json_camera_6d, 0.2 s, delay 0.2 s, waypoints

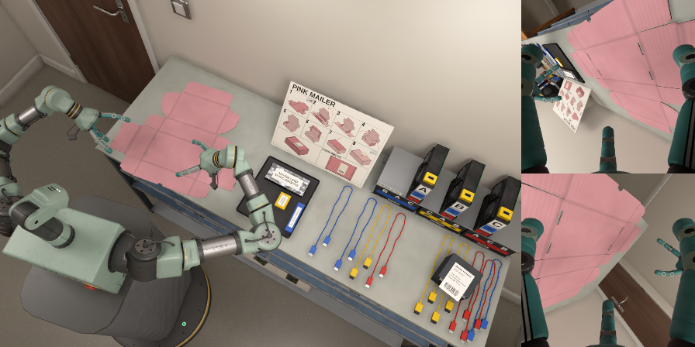R -242 -37 1472, -66 7 75, -67 -51 -54, 142, tips 0 -82 147, 71 41 147, -71 41 147. L -566 -144 1521, 67 51 54, -66 8 74, 142, tips 0 82 147, 71 -41 147, -71 -41 147. Base. Camera 1492, 0 -41 -91
{"right": {"position": [-0.242, -0.037, 1.472], "rotation": [-0.341, 0.856, -0.388, -0.668, -0.511, -0.541], "gripper": 0.142, "thumb": [0.000, -0.082, 0.147], "index": [0.071, 0.041, 0.147], "middle": [-0.071, 0.041, 0.147]}, "left": {"position": [-0.566, -0.144, 1.521], "rotation": [-0.340, 0.855, -0.391, -0.664, 0.076, 0.744], "gripper": 0.142, "thumb": [0.000, 0.082, 0.147], "index": [0.071, -0.041, 0.147], "middle": [-0.071, -0.041, 0.147]}, "base": [0.000, 0.000, 0.000]}

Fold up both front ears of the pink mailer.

{"right": {"position": [-0.252, 0.030, 1.535], "rotation": [-0.328, 0.860, -0.390, -0.673, -0.503, -0.543], "gripper": 0.142, "thumb": [0.000, -0.082, 0.147], "index": [0.071, 0.041, 0.147], "middle": [-0.071, 0.041, 0.147]}, "left": {"position": [-0.541, -0.072, 1.582], "rotation": [-0.333, 0.859, -0.390, -0.664, 0.080, 0.743], "gripper": 0.142, "thumb": [0.000, 0.082, 0.147], "index": [0.071, -0.041, 0.147], "middle": [-0.071, -0.041, 0.147]}, "base": [0.000, 0.000, 0.000]}
